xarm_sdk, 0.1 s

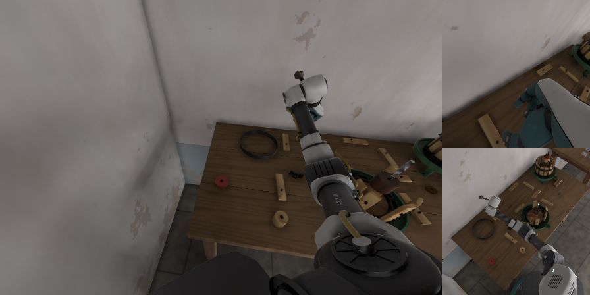R 502 -664 172, 28 6 -96, -11 -99 -9, 29, tips 14 17 124, 15 78 125, 7 44 74, -10 40 66, -22 39 59. Base. Head -26 43. Camera 96 -42 632, 61 -32 -72, -44 -90 2
arm.set_servo_cartesian([502.0, -663.6, 171.6, -174.5, -15.7, -7.6])
arm.set_gripper_position(256)
arm.move_thumb(14.3, 16.8, 124.2)
arm.move_index(14.7, 77.6, 125.4)
arm.move_middle(6.7, 43.8, 73.7)
arm.move_ring(-10.2, 40.0, 66.1)
arm.move_little(-21.7, 39.2, 59.3)
base.move(0.0, 0.0, 0.0)
head.move(-25.9, 43.0)

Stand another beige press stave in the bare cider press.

arm.set_servo_cartesian([488.7, -636.2, 115.3, -176.4, -14.3, -26.1])
arm.set_gripper_position(258)
arm.move_thumb(14.5, 16.5, 124.2)
arm.move_index(14.7, 77.7, 125.4)
arm.move_middle(6.7, 43.8, 73.8)
arm.move_ring(-10.3, 39.9, 66.1)
arm.move_little(-21.5, 39.2, 59.4)
base.move(0.2, 0.0, 0.0)
head.move(-25.9, 43.1)
